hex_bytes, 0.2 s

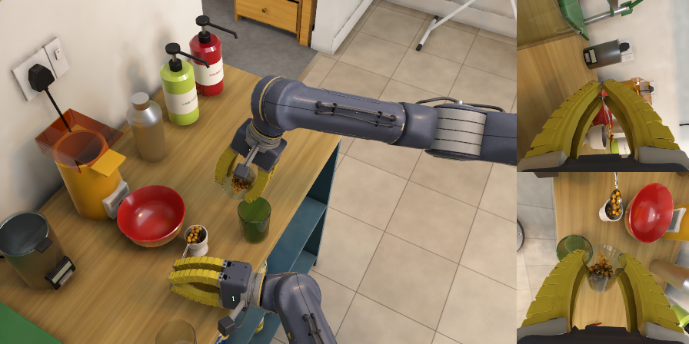R -45 813 608, -35 94 -6, -83 -28 48, 49. L -167 871 432, -98 4 21, -1 -99 16, 0. Camera 960, 0 78 62, 100 0 0

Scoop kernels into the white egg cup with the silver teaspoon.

8008008008008008009967FD8C57F87F081AA23FFF
